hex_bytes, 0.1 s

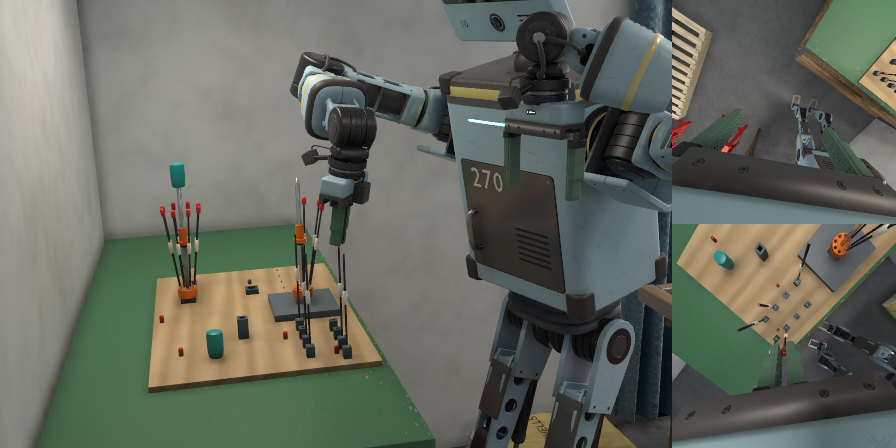R -11 395 1420, -15 99 7, 41 0 91, 8. L 287 247 1133, 0 100 0, -50 0 86, 110. Base. Camera 625, -1 25 97, 100 4 0

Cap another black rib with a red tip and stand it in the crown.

7FE7FC833800800800FF5800800800800800800000800800800
